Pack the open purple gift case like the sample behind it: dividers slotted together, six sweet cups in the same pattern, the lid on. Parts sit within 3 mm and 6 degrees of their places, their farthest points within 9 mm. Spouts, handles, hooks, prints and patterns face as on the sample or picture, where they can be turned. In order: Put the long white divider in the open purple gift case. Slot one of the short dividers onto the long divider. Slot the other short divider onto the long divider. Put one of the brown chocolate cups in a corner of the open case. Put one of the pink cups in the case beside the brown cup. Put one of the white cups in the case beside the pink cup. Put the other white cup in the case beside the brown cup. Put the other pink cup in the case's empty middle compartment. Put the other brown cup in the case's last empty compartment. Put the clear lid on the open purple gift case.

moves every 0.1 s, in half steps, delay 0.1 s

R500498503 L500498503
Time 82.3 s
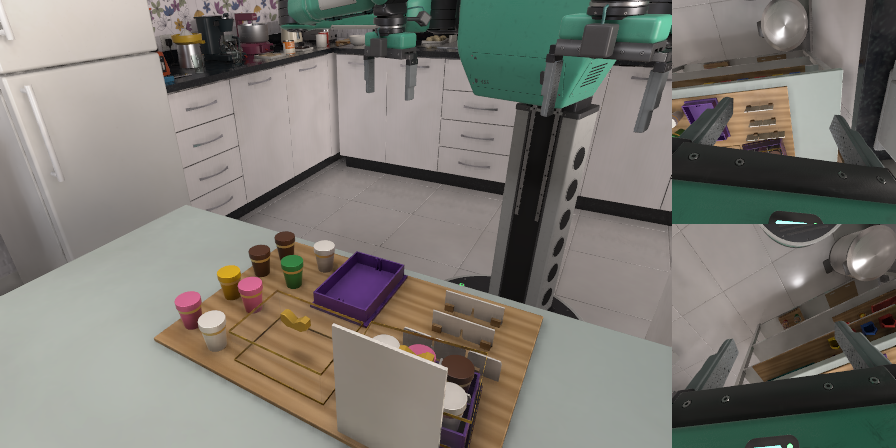C528 R530558507500600501564501423110e477514581 L586545398500600501565500424110e677503384

B501497503
B505490512
R500500503 L500498503 B510480525
B515470538
B519461549
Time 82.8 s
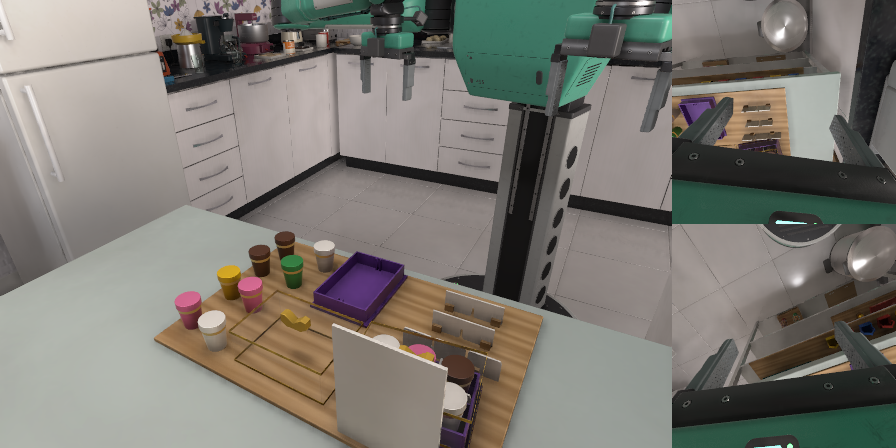C528 R526558503500600501569501428110e467514574 L588545399500600501570501428110e680503390

B524453559
B528447567
B531443573
B532441577
B533439579
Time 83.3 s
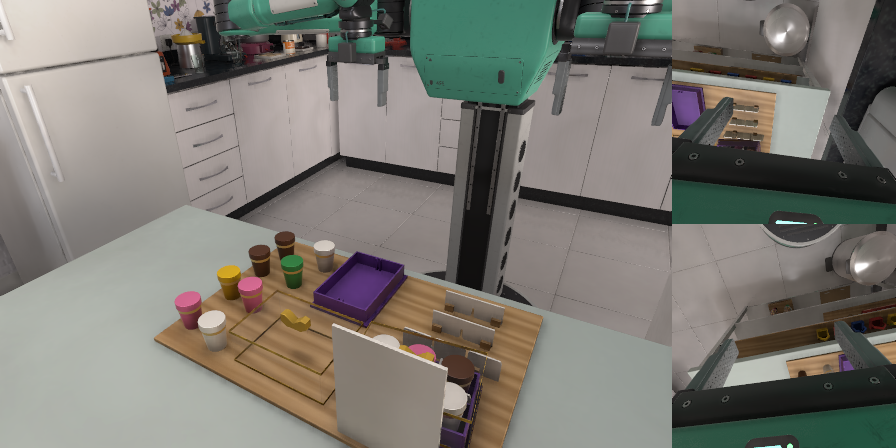C528 R508558489500600501585501447110e435514543 L594545403500600501585500448110e685503416

B533439578
B532441575
B529445570
B526451564
B522458555
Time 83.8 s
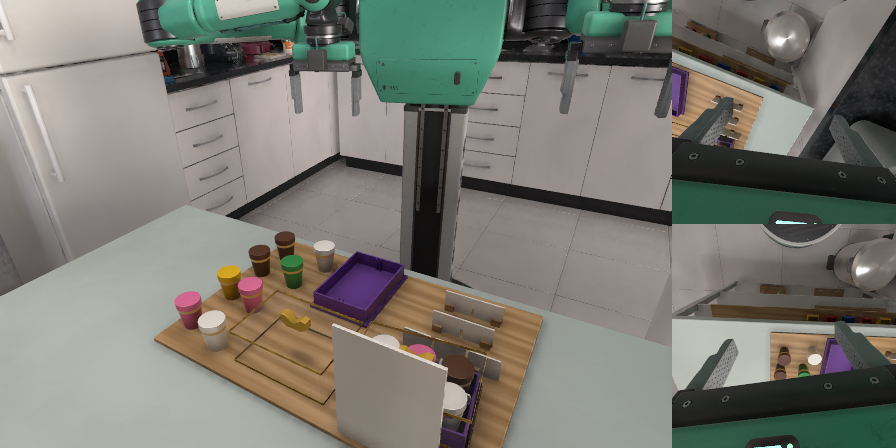C528 R493558469500600501596500470110e409514502 L598545408500600500596500472110e684503445

B518466544
B512474532
B507484520
hold
hold
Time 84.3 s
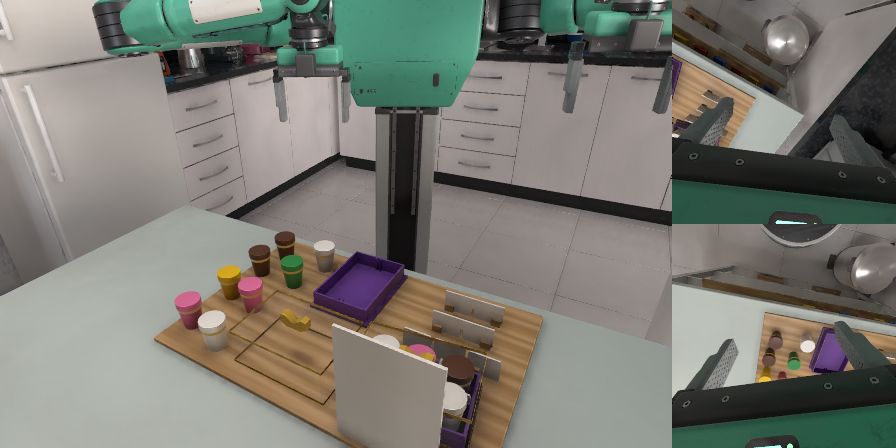C528 R489558460500600501598500481110e402514484 L600545410500600500598500482110e681503456

hold
hold
hold
hold
hold
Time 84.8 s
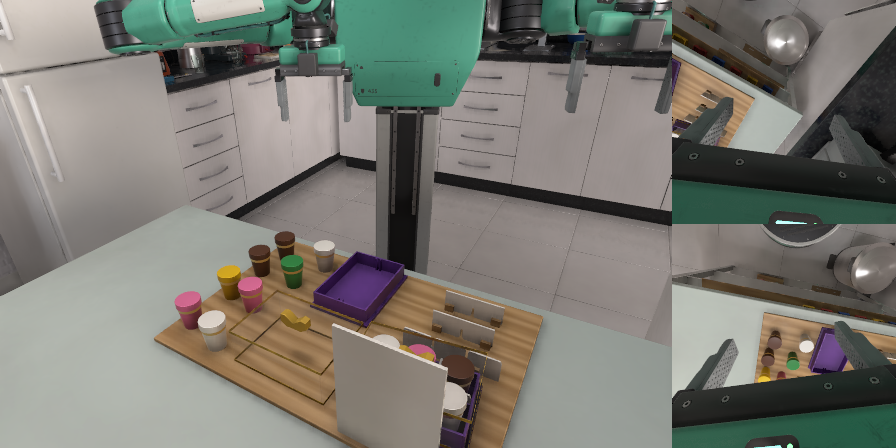C528 R490558460500600501598501480110e402514485 L601545410500600500598500482110e681503456

hold
hold
hold
R480490500 L483508490500492500460
R455482497 L461522475500482500460
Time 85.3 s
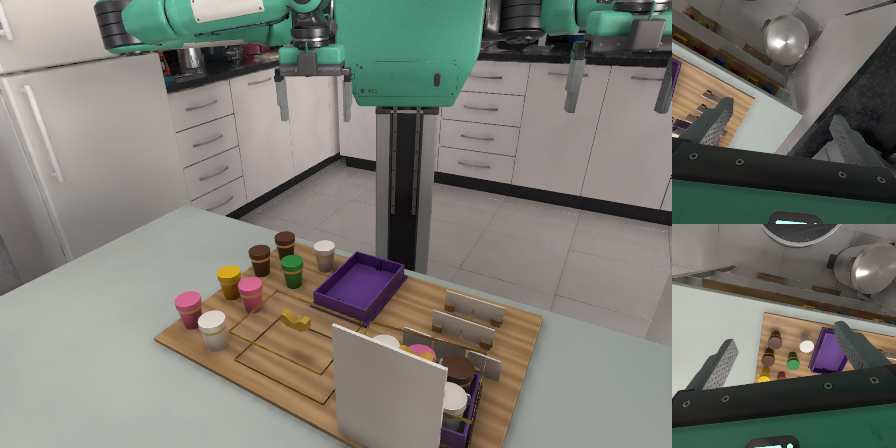C528 R489557460499600501598501481110e401514486 L600546410499600500599501483104e680503455

R423482494 L436536459500472500460
R403488492498500499500 L418546449498464499460
R391498491 L413552443498460499460
R394506490 L413554443500460500470e419508435
R416514494 L416556442499460502500e415512440
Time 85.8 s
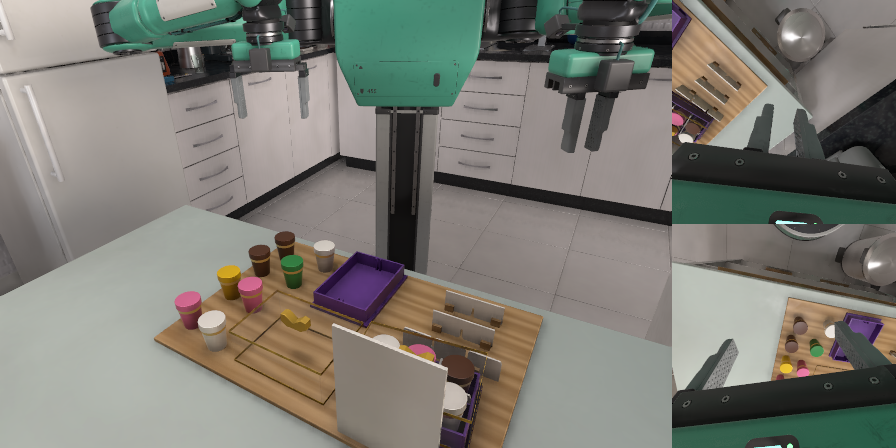C528 R465556457501600501598500481110e389516508 L580558396500600501599500514013e663504439

R442516495499500502500 L417558441497460500500e410516443
R471510499 L417560441497458500500e405520447
L419560442497458500500
R502498501 L420562443499460502500
L422564444499460502500
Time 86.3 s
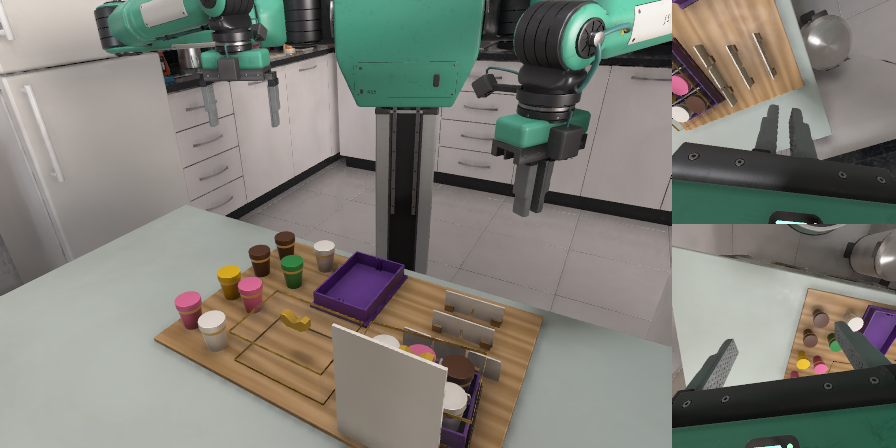C528 R457558456500600500598500481110e387517515 L559574380500600501587499549013e640510426

L422566444497460500500
L423568445497460500500
L427574448497460500500
L433576452497460500500e393544488
L450568464497466500500
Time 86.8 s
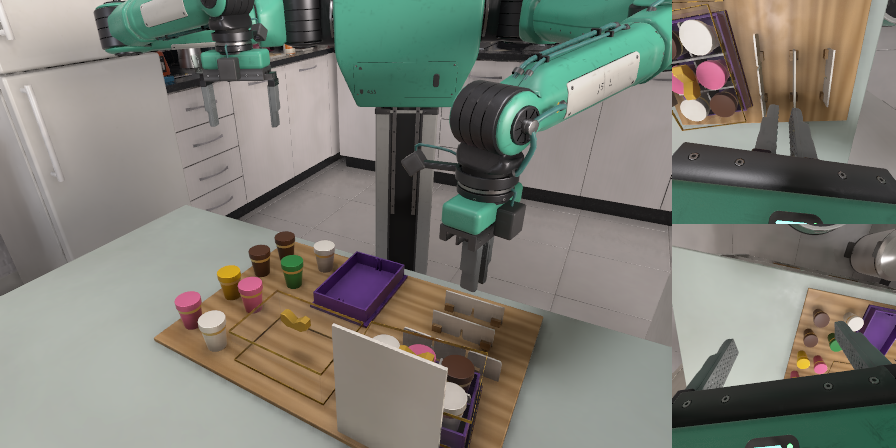C528 R457558456500600500598500480110e387517515 L539593366500600500564499577013e614521420

L467550477499476502500
L488528489499488502500
L500508497
hold
L503498502
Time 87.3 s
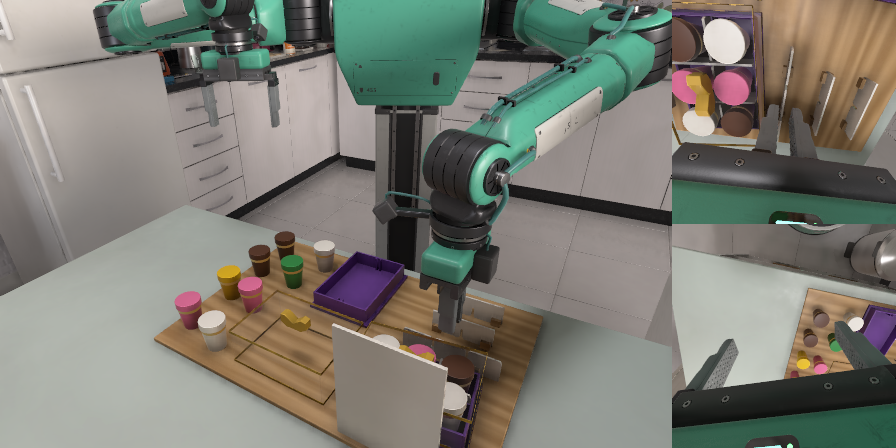C528 R457558456500600500598500481110e387516515 L534600363500600500555500583013e606525420

hold
hold
L502496501
R505496503 L503496502
hold
hold
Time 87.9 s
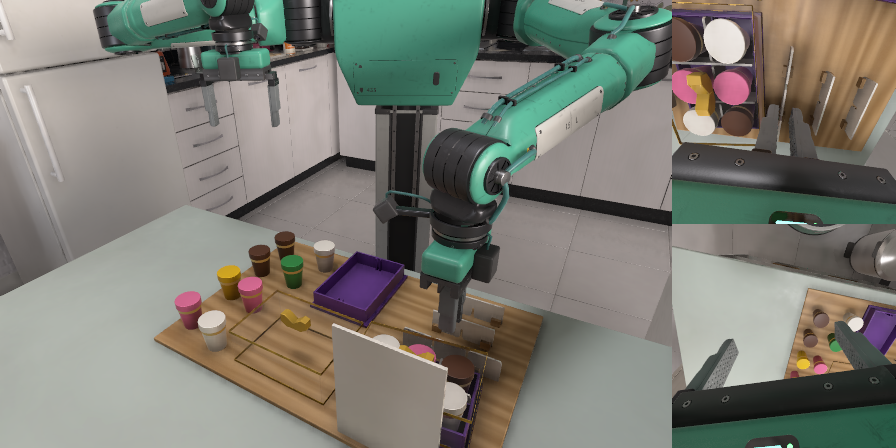C528 R457558457500600500598500480110e387516515 L534600363500600500555500583013e607525420

hold
L504504501500496500500
L506512499500494500500
L504524501
L502534501500498500500
L502540501
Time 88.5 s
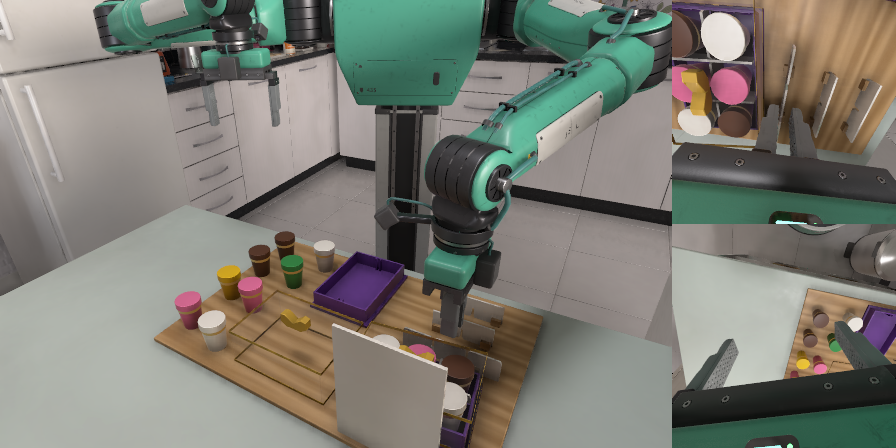C528 R457558457500600500598500480110e387516515 L535604362500600500553500585013e606528420

R502498501 L503538502
L503532502
L503522502
L503510502
hold
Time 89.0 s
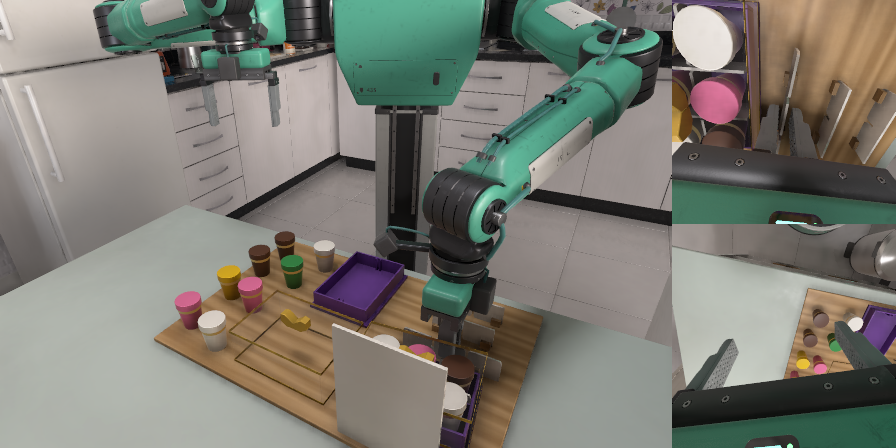C528 R457558457500600500598500481110e387516515 L535612362500600500553500585013e604532421

L502498501
hold
L502498501500500500487
hold
hold
hold
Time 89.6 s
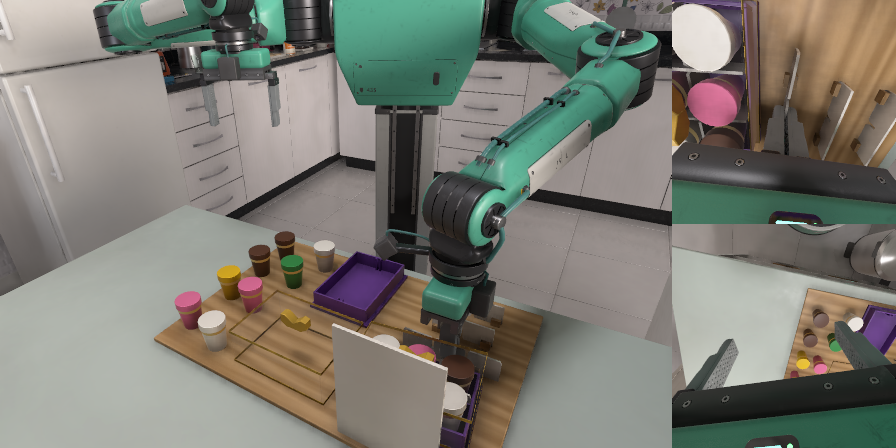C528 R457558457500600500598500480110e387516515 L535612362500600500553500585002e604533421

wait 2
L502494504
L501476506500506500500
L497460510500514500500e501476496
L486452527502532501500e507470497
L476450544502554501500e507474497
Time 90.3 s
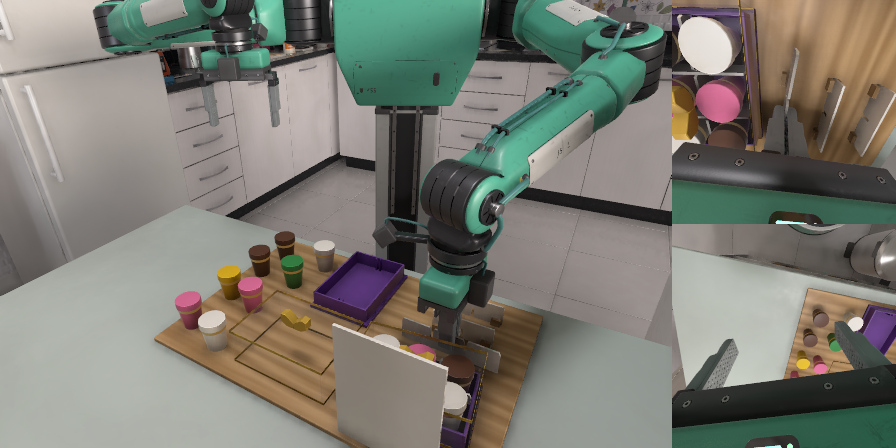C528 R457558456500600500598500481110e387517515 L533606364500600500562500579001e606528420

L467462557503564502500e503484500
L461474561503566502500e491488499
L462484564503566502500
L461486565502566501500
L461490565503564500500
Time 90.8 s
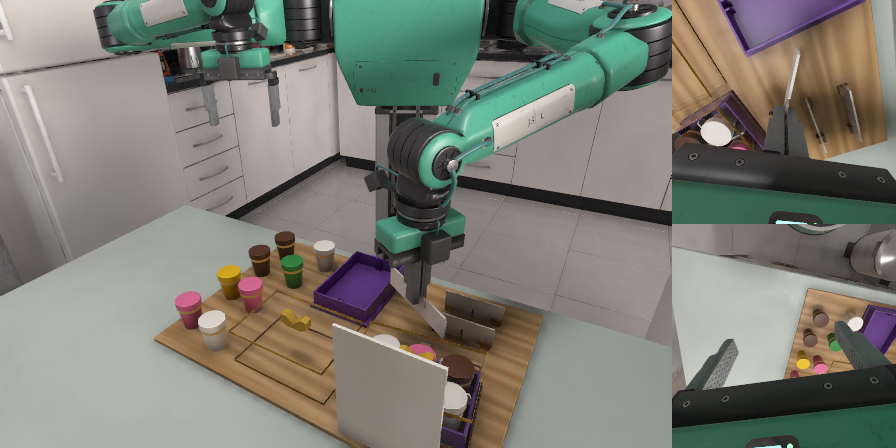C528 R457558456500600500598500480110e387516515 L523600380499600502595500531001e606525420

L461494565504564501500
L462498567504564501500e473500500
L462500567503566500500
L461502565503566500500
L463508562503562500500
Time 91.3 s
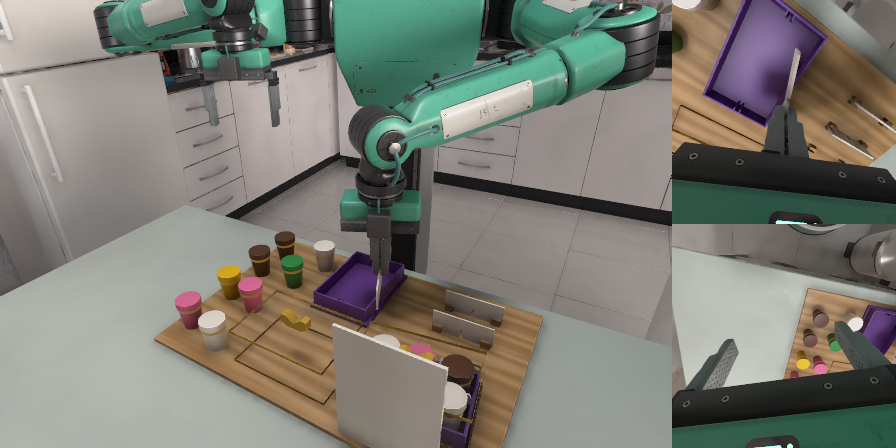C528 R457558457500600500598500481110e387517515 L512600396502600505596499472001e599525420

L470510552503552500500
L480508538503538500500
L490504520502520501500
hold
L503498502
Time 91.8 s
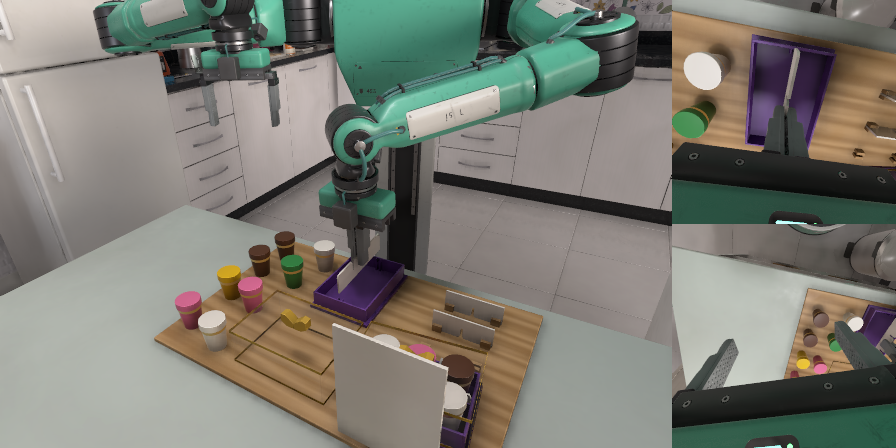C528 R457558457500600500598500481110e387517515 L507602404503600505584500446001e595527420

hold
hold
L503504500500498500500e490498500
L504510498
L501512498500498500500
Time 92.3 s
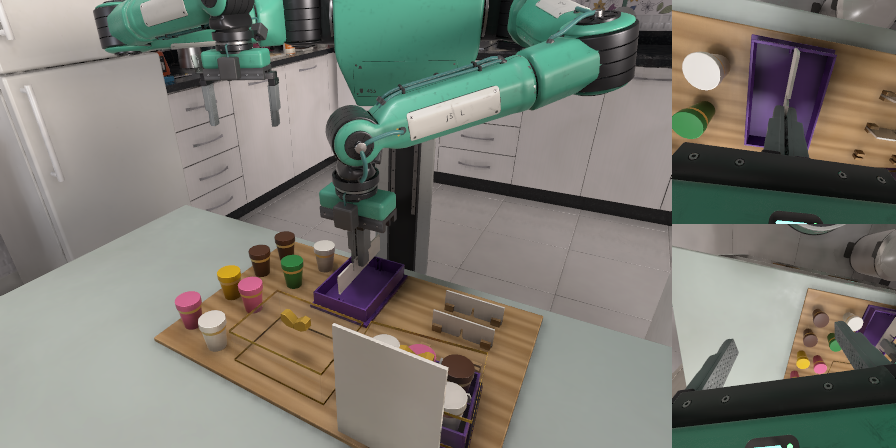C528 R457558457500600500598500480110e387516515 L507603404503600505585500447001e595526421

L503514500
L501508498
L500504497497500500500
L498504499495500504500
L502506501492500504500
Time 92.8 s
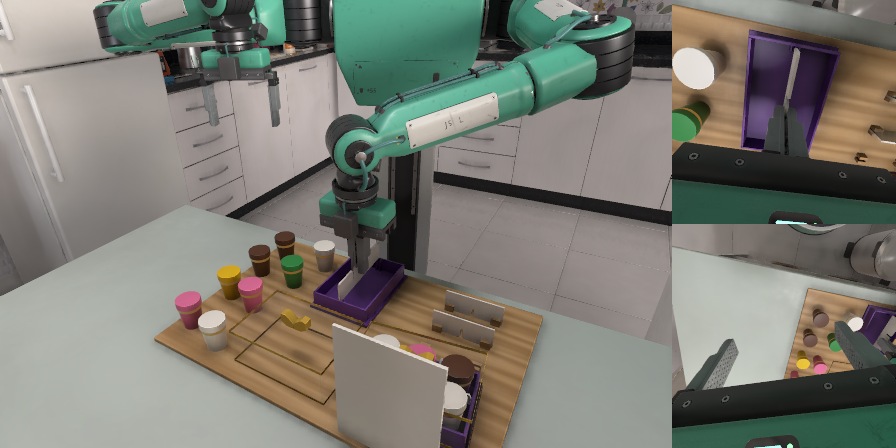C528 R457558457500600500598500481110e387516515 L507605403503600504585500447001e594528421

L503510502492500504500
L503512502495500504500
L503518502
L502518501499500502500
L502516501
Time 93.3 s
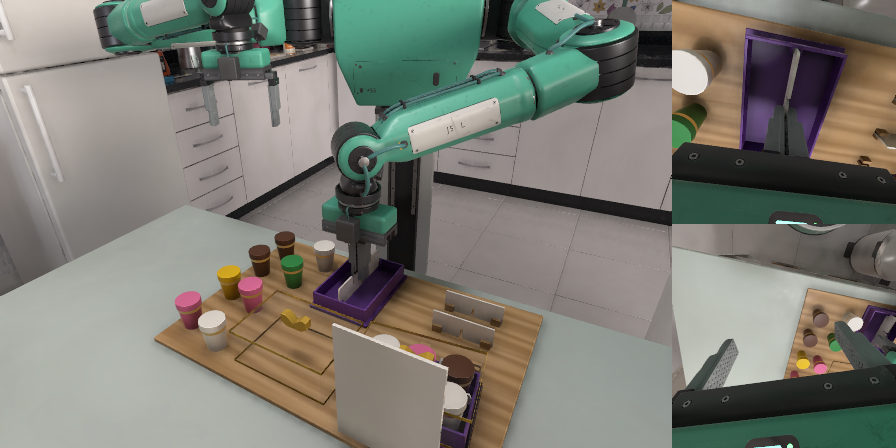C528 R457558457500600500598500481110e387516515 L507609404500600500585500447001e596529421

L502510501
L503506502
hold
hold
L502498501
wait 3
L502498501500500500523
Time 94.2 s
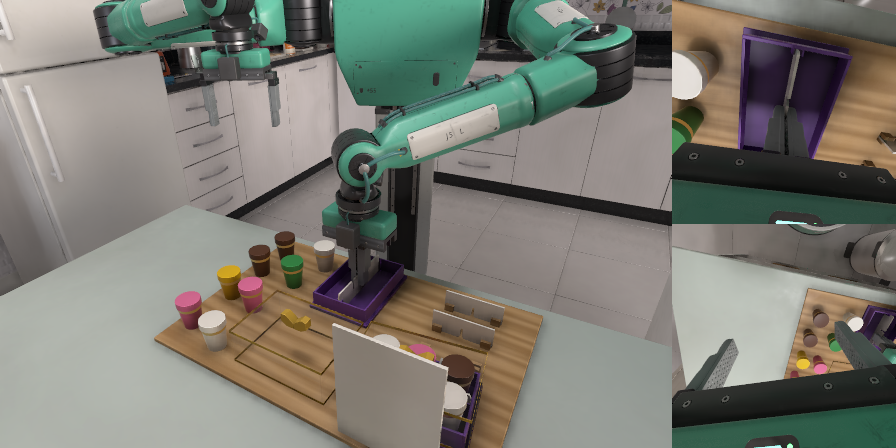C528 R457558457500600500598500480110e387516515 L507611403500600500585500447001e596531421

hold
hold
L503498502
hold
hold
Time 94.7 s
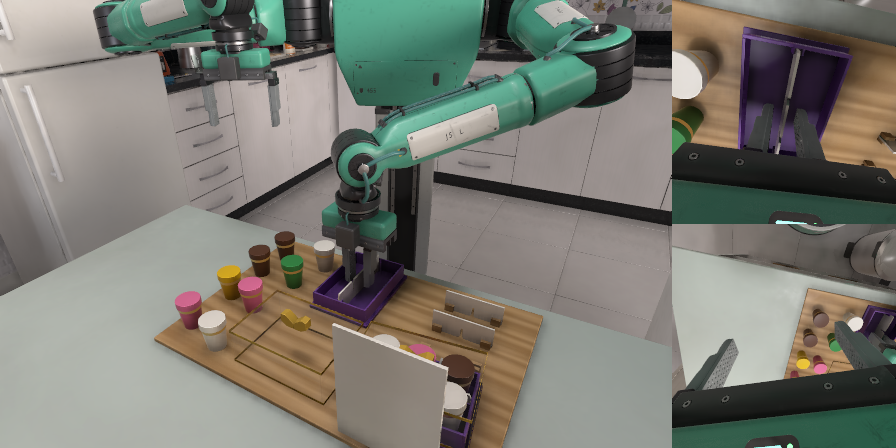C528 R457558457500600500598500481110e387516515 L507611403500600500585500447024e596531421

hold
L504482501500498500500
L506462499500494500500
L520452485500476500500
L538460471500452500500
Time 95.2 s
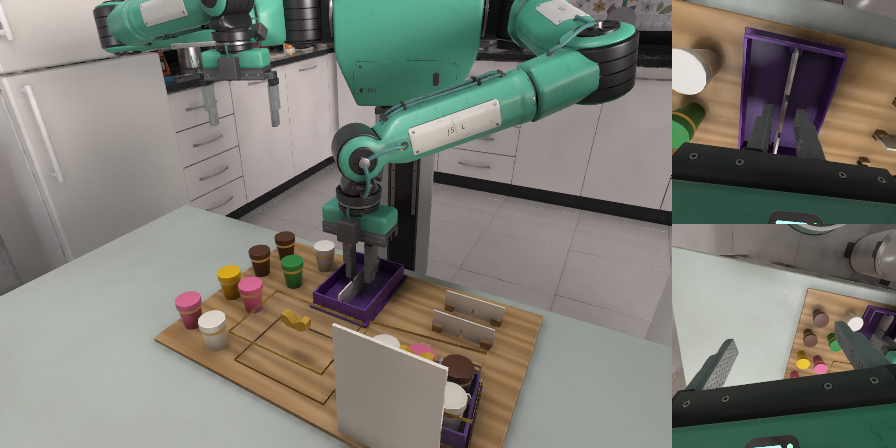C528 R457558456500600500598500481110e387516515 L507608403500600500586500449024e596529421

L553470460500438500500e538482495
L559478456500436500500
L560486454499436502500
L560490454499436502500
L560496454500436500500
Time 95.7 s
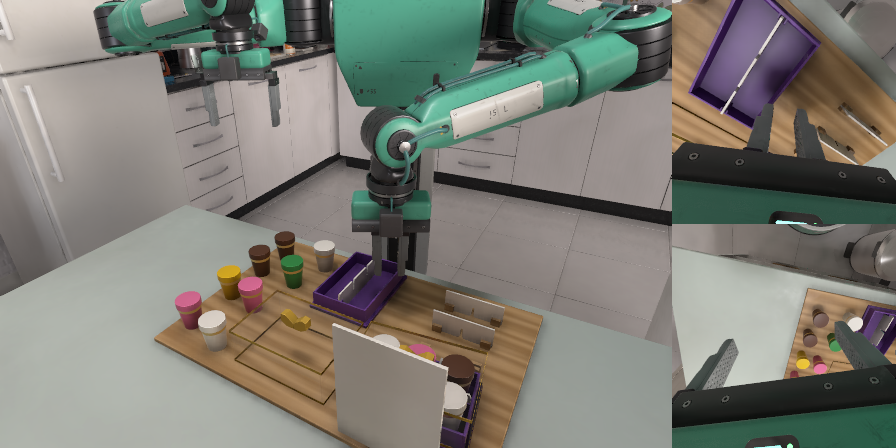C528 R457558456500600500598500481110e387517515 L521600392500600500600500503024e610525420

L561498453500436500500e533496502
L561500453500436500500
L561500453498436499500
L560506454498436499500
L559508456500436500500
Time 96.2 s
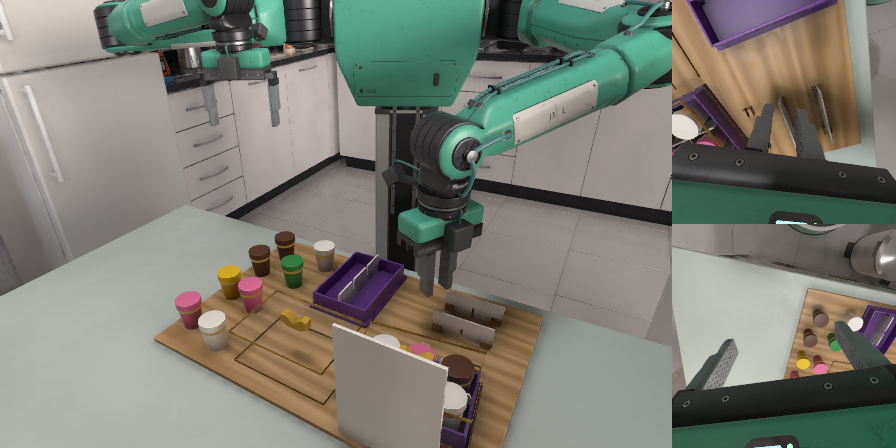C528 R457558457500600500598500480110e387517515 L536600379500600500582500558024e619525421

L548508463500446500500e515506503
L537508472500460500500e512502504
L520506485499478502500
L511504495500490500500
hold
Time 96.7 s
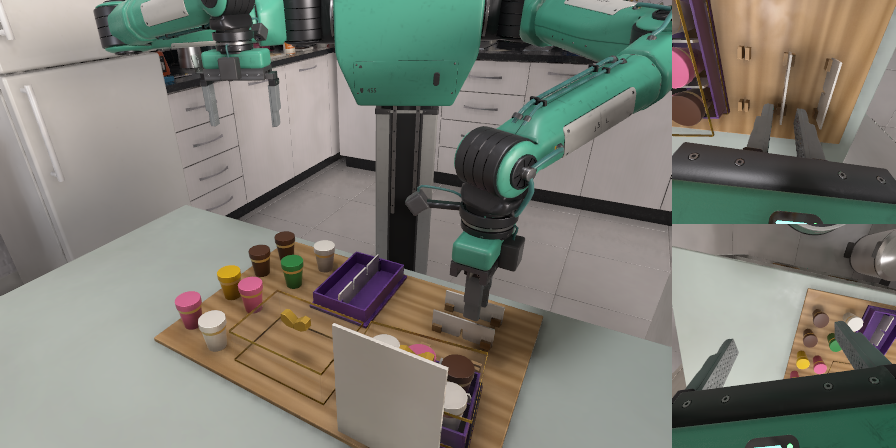C528 R457558457500600500598500481110e387517515 L546603372500600500555500583024e623526421

hold
hold
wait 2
L502498504
hold
hold
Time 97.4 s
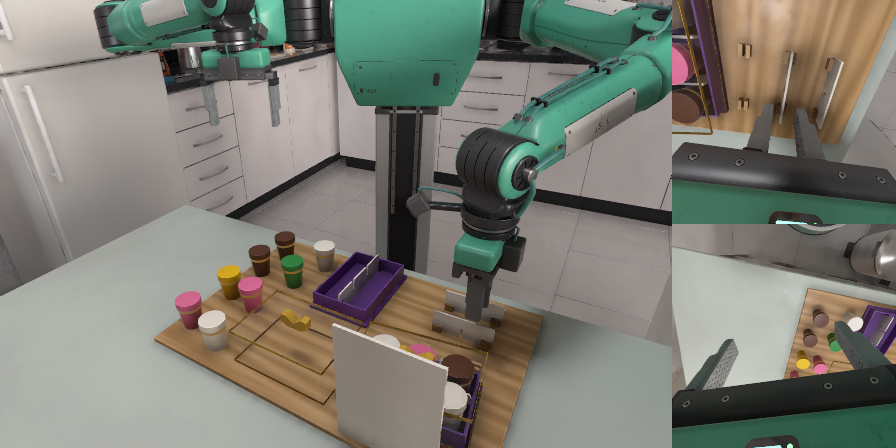C528 R457558457500600500598500481110e387517515 L546603372500600500555499584024e623526421

hold
L502510501499498502492
L502524501
L503536502500498500500
L502536501500498500500
L500530503
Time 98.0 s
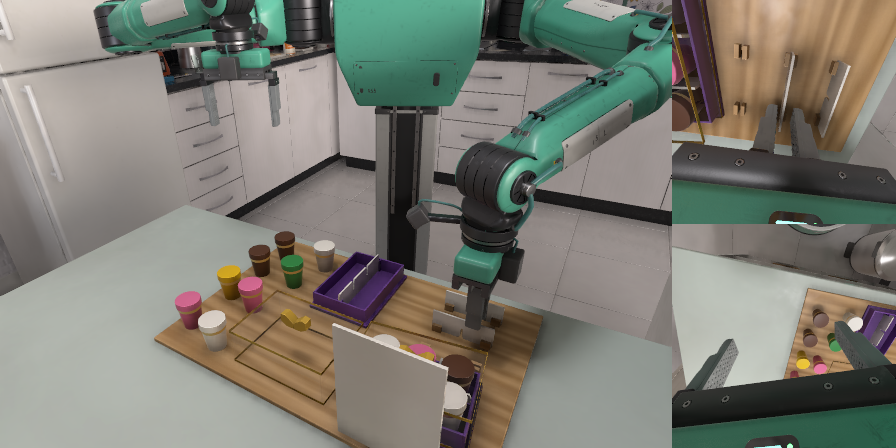C528 R457558457500600500598500481110e387517515 L546608372500600500554500584016e622529422

L502520501
L502508501
hold
hold
L502498501500500500484
hold
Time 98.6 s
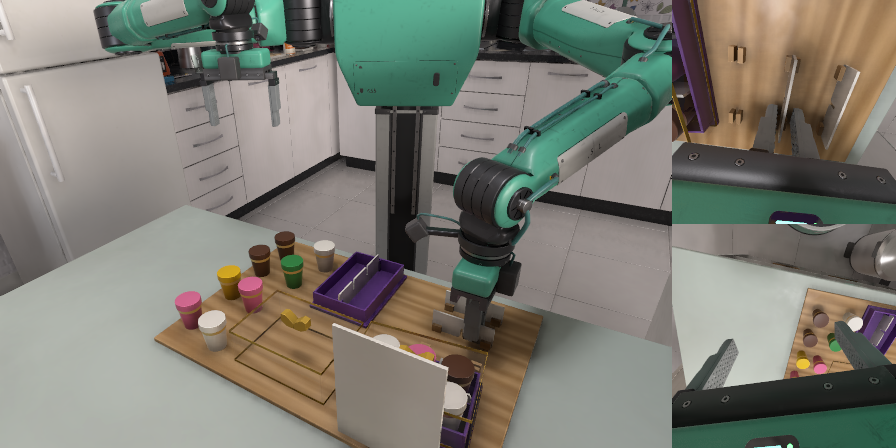C528 R457558457500600500598500481110e387517515 L546612372500600500553500585016e621531422

hold
hold
hold
hold
L502492504
L498472506
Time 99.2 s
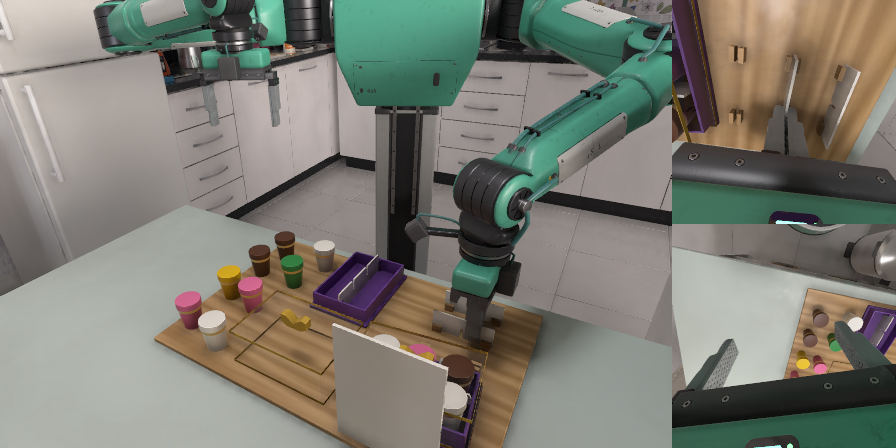C528 R457558457500600500598500481110e387517515 L546612372500600500553500585002e621531422

L489452512e493474495
L459438530e480466493
L427440551e457472491
L404456566e441482493
L397472569500498500500
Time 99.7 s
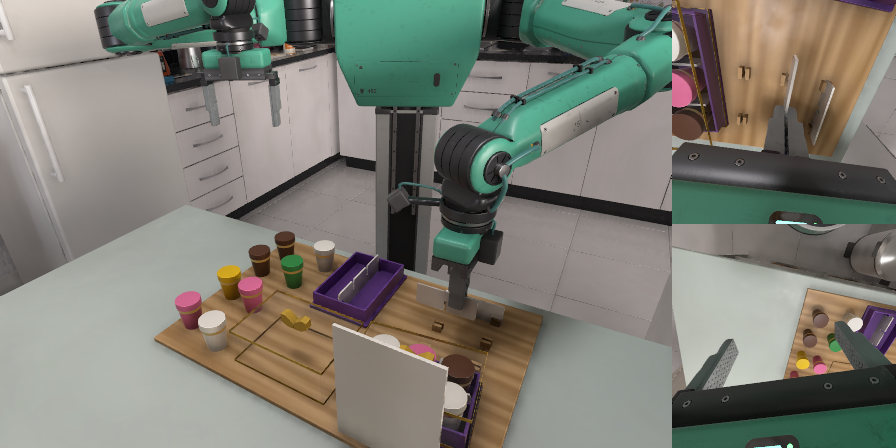C528 R457557457500600500598500480110e387516515 L535600379500600500553500585001e615524420

L396492570
L400500568
L418508557e429506503
L441510541e443504504
L471506523e470508503
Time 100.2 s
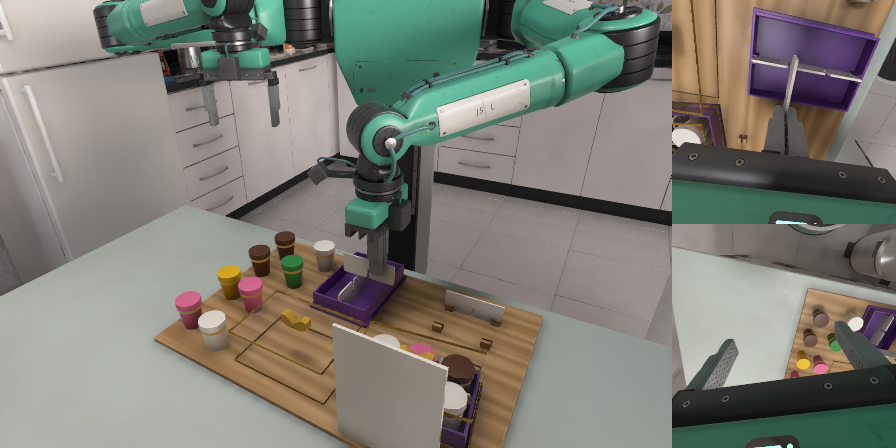C528 R457558457500600500598500481110e387517515 L510600395500600500553500585001e597525420

L493502510
hold
hold
hold
hold
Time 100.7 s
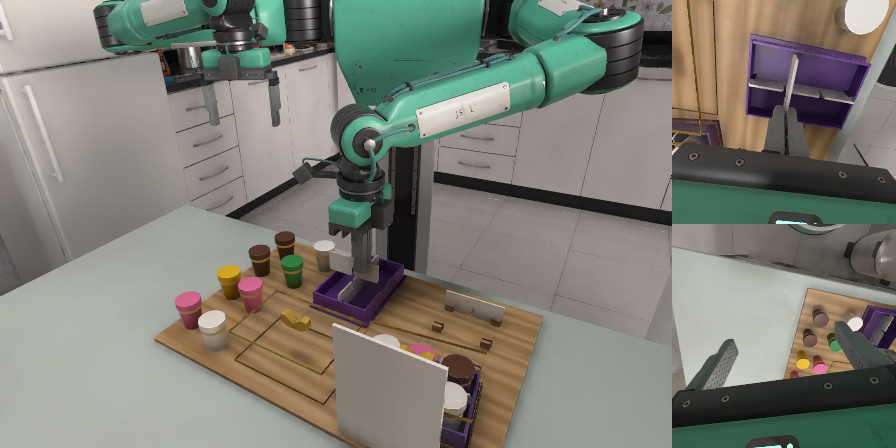C528 R457558457500600500598500481110e387516515 L508600397500600500553500585001e596526420

L502504501
L500508500
L502514501
L502516501
L502518501
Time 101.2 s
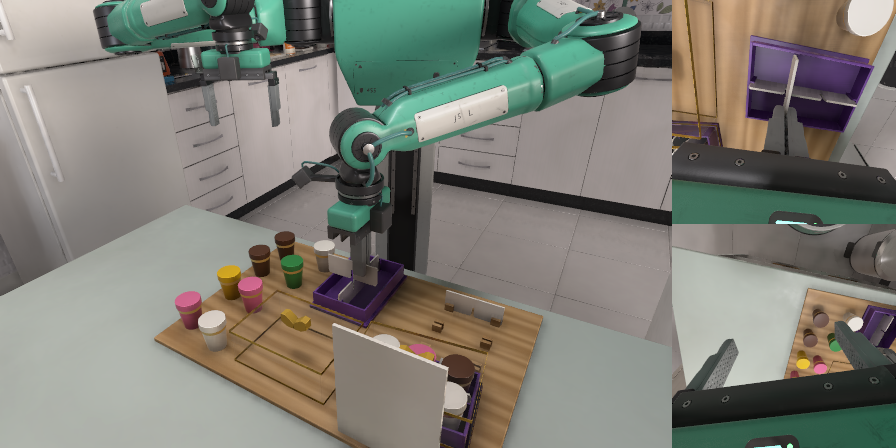C528 R457558457500600500598500480110e387516515 L507602397500600500553500585001e596527421

L502516501
L503518502
L503522502
L503524502
L503526502
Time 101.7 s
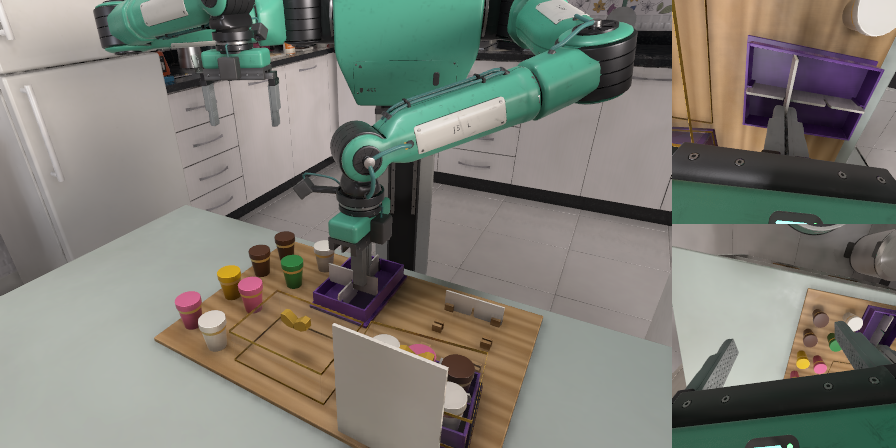C528 R457558457500600500598500481110e387516515 L507607396500600500553500585001e595530421

L503522502
L502516504
L500508503
hold
hold
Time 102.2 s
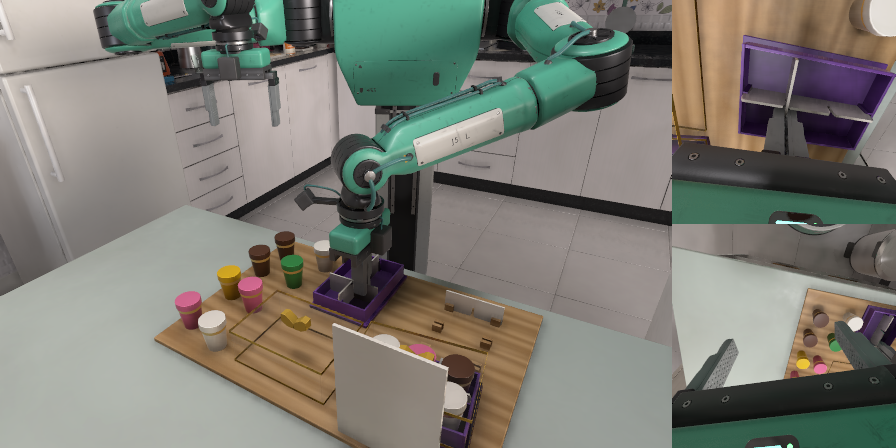C528 R457558457500600500598500480110e387516515 L507611396500600500552500585001e595532421

hold
L502498501
hold
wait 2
L502498501500500500523
hold
